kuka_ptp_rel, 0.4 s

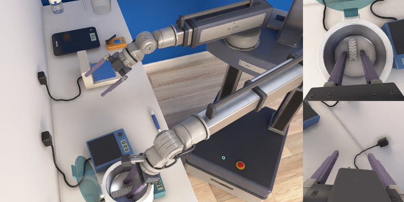R joints 40 9 9 0 -33 -43, 524 -568 931, 64 -54 -54, -18 -80 57, 80. L joints -30 171 171 9 -61 162, 780 -280 855, 36 -35 -87, -70 -71 0, 36. Torso joints 571. Camera 1020 -68 1681, -54 -30 -78, -47 88 -1

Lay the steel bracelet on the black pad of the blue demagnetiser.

L: PTP_REL {A1 0.00, A2 -0.2, A3 -0.2, A4 -0.01, A5 0.07, A6 0.09}
L: GRIP(0.0)
